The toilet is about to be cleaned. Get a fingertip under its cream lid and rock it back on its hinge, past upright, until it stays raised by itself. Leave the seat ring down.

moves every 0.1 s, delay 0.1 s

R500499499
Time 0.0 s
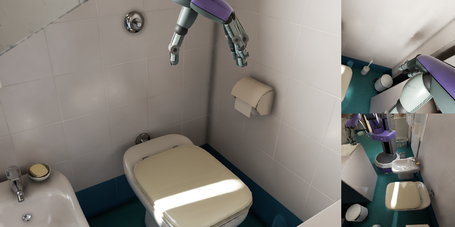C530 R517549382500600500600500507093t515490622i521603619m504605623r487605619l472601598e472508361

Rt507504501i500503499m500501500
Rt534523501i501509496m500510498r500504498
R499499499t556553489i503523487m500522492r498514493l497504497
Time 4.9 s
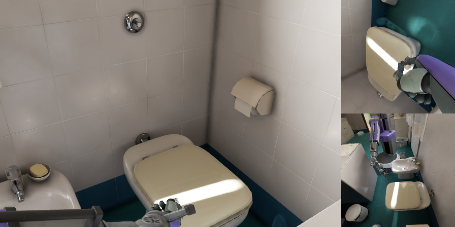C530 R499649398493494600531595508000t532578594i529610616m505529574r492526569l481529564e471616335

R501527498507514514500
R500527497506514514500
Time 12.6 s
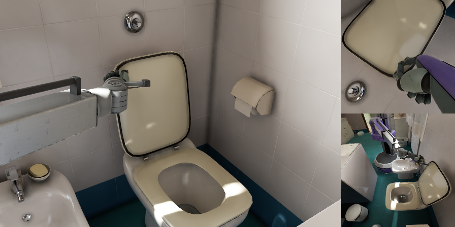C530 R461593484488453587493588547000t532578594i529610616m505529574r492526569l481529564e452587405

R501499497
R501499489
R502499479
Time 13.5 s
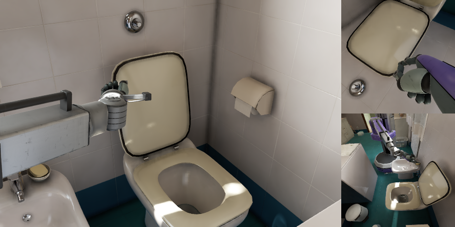C530 R463593463488453587493588547000t532578594i529610616m505529574r492526569l481529564e453587385

R501499482
hold
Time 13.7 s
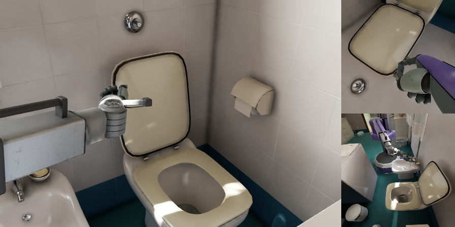C530 R463593456488453587493588547000t532578594i529610616m505529574r492526569l481529564e453587379

hold
hold
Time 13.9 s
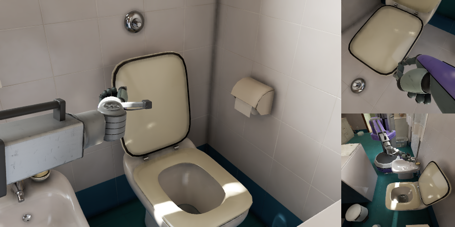C530 R463593454488453587493588547000t532578594i529610616m505529574r492526569l481529564e452587377

hold
Rt500498502m500500501
Rt499483515i498498501m500504514r499500506l501500501
Rt494454528i495496502m499524537r498509530l499503515
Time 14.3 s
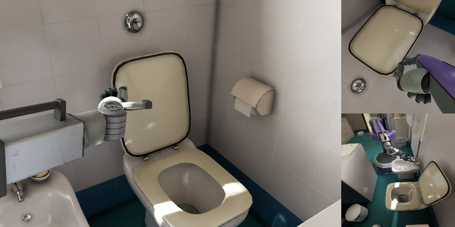C530 R463593454488453587493588547000t532578595i529610616m505529574r492526569l481529564e453587377

Rt489431526i493494503m499551546r495535549l495522535
Rt487432514m499563534r496568544l490554538
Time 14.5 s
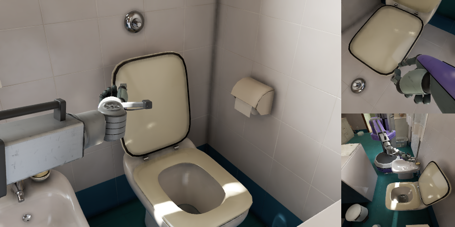C530 R463593454488453587493588547000t531562609i527609617m506534590r491526578l481529568e453587377

Rt487451501m499550514r498565523l492567519
Rm500528501r500546503l495552500
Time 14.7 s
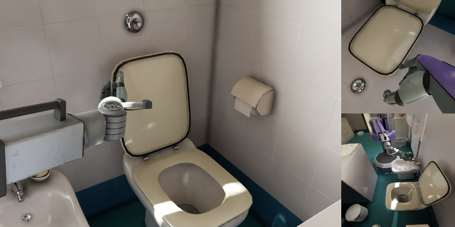C530 R463593454488453587493588547058t523516625i522605619m504573622r488557617l476548599e453587377

Rm500515499r500521497l499525493
Rl500509496
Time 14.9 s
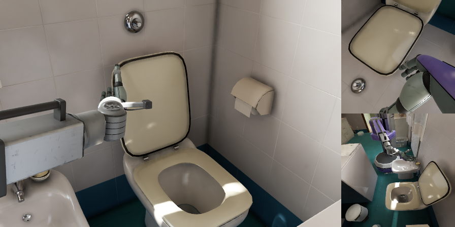C530 R463593454488453587493588547092t516494623i521604619m504597624r488596622l471593603e453587377

Rr500504499
Rt500499500
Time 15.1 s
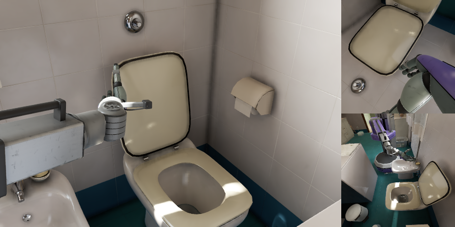C530 R463593454488453587493588547093t515491622i521604619m504604623r487604620l471600599e453587377

hold
hold
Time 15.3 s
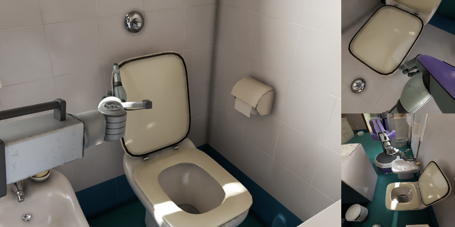C530 R463593454488453587493588547093t515491622i521604619m504605623r487605620l471601599e453587377

hold
hold
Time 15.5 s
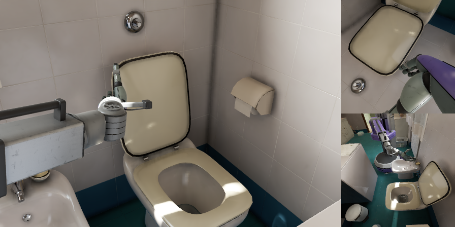C530 R463593454488453587493588547093t515490622i521604619m504605623r488606620l471601599e453587377

hold
hold
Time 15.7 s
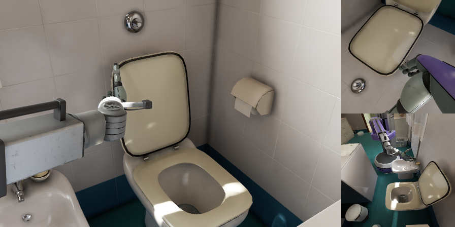C530 R463593454488453587493588547093t515490622i521604619m504605623r488606620l471601599e453587377

hold
hold
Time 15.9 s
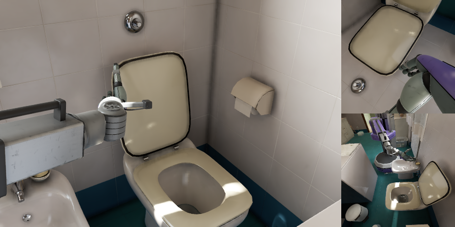C530 R463593454488453587493588547093t515490622i521604619m504605623r488606620l471601599e453587377

done
